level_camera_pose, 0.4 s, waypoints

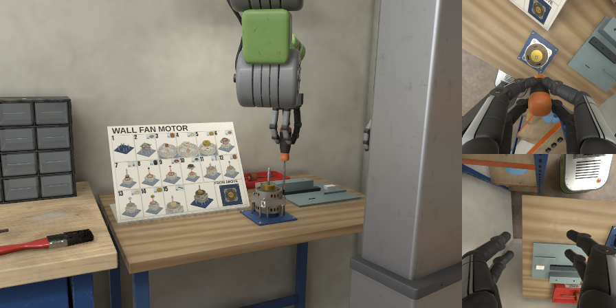R 492 217 1299, 0 100 0, -87 -1 -49, 90, tips 18 -53 146, 18 53 147, -18 53 147, -18 -53 147. L 160 181 1186, 0 100 0, 56 0 83, 7, tips 19 12 145, 18 -11 146, -18 -10 146, -18 12 146. Base. Camera 423, 0 19 98, 100 -1 0
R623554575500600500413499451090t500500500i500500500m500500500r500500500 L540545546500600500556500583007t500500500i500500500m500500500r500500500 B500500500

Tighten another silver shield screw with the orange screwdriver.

R623554575500600500413499451091m500501500 L541545546500600500469500595000t499489495i505517492m505517492r505480491
